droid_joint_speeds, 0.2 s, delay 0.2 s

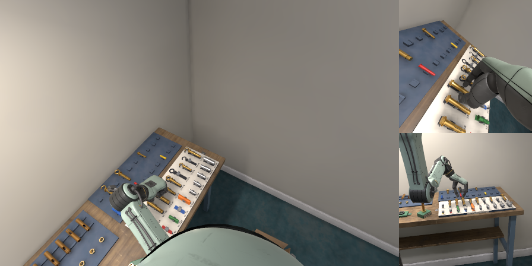R joints -59 0 108 -33 -96 66, 386 309 75, -5 1 -100, 97 -25 -5, 10, tips 20 36 148, 20 78 150, 8 52 90, -13 48 79. Torso joints 783. Base. Camera 105 20 910, 63 18 -76, 27 -96 0

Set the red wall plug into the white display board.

[-0.18, 0.53, -0.77, -0.22, 0.05, 0.22, 0.92, 0.000, 0.000, 0.000, 0.000, 0.000, 0.000, 0.000, 0.000, 0.000, 0.000, 0.000, 0.000, 0.001, 0.000, 0.000, 0.00]
